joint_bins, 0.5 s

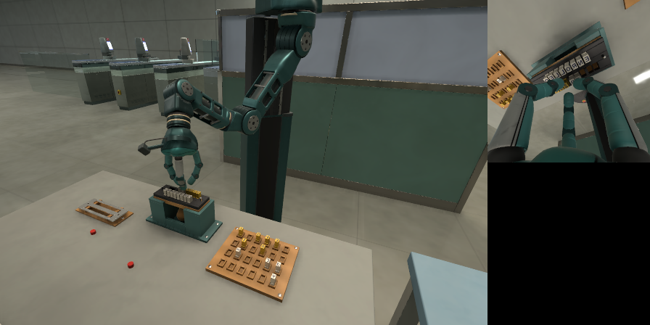R joints 68 37 86 32 -96 138, 328 -453 141, 0 0 -100, -97 24 0, 19, tips 0 -18 153, 15 9 152, -16 9 153. Torso joints 723. Base. Camera 938 -493 486, -85 30 -43, 33 94 2

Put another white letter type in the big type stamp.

85 123 137 104 141 159 32 128 128 128 128 128 128 128 128 128 128 128 128 128
